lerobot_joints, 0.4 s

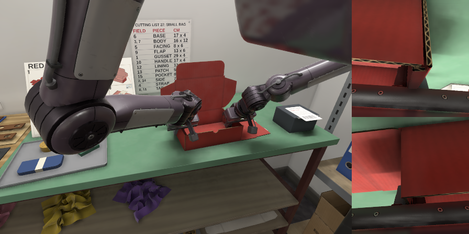R joints 36 38 -90 92 -2 -52 90, 469 -112 19, 57 2 -82, -3 100 1, 7. L joints 8 29 -55 92 11 -54 53, 470 114 21, 55 2 -83, -4 100 -1, 9. Torso joints 927. Base. Camera -144 271 434, 85 -21 -48, -24 -97 0
{"right_j1.pos": 35.9, "right_j2.pos": 38.2, "right_j3.pos": -89.7, "right_j4.pos": 92.0, "right_j5.pos": -2.2, "right_j6.pos": -52.5, "right_j7.pos": 90.4, "right_grip.pos": 6, "left_j1.pos": 8.0, "left_j2.pos": 29.0, "left_j3.pos": -55.3, "left_j4.pos": 91.6, "left_j5.pos": 11.5, "left_j6.pos": -54.5, "left_j7.pos": 53.1, "left_grip.pos": 9, "t1.pos": 926.9, "forward.pos": 0.0, "left.pos": 0.0, "turn_left.pos": 0.0}

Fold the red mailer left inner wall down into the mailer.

{"right_j1.pos": 36.6, "right_j2.pos": 40.4, "right_j3.pos": -89.0, "right_j4.pos": 95.8, "right_j5.pos": -4.7, "right_j6.pos": -54.1, "right_j7.pos": 91.5, "right_grip.pos": 56, "left_j1.pos": 8.4, "left_j2.pos": 29.5, "left_j3.pos": -58.0, "left_j4.pos": 89.9, "left_j5.pos": 15.2, "left_j6.pos": -52.0, "left_j7.pos": 52.6, "left_grip.pos": 7, "t1.pos": 926.2, "forward.pos": 0.0, "left.pos": 0.1, "turn_left.pos": 0.0}
